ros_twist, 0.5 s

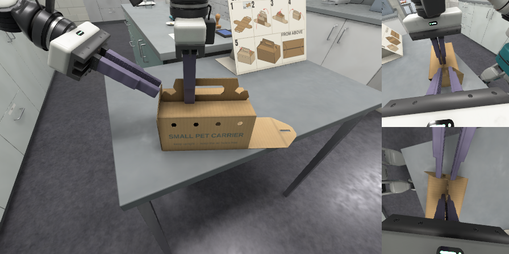R 487 -34 113, 1 0 -100, 100 -6 1, 4. L 482 45 147, -5 -82 -58, -100 6 0, 21. Base. Head -5 44. Camera 152 -7 337, 72 -6 -69, -9 -100 0

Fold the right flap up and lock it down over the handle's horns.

right_twist: {linear: {x: -0.024, y: 0.001, z: 0.000}, angular: {x: 0.00, y: 0.00, z: 0.00}}
right_gripper: {position: 0.000}
left_twist: {linear: {x: -0.005, y: -0.005, z: 0.000}, angular: {x: 0.00, y: 0.00, z: 0.00}}
left_gripper: {position: 0.021}
cmd_vel: {linear: {x: 0.000, y: 0.000}, angular: {z: 0.000}}
head: {pan: 0.00, tilt: 0.00}
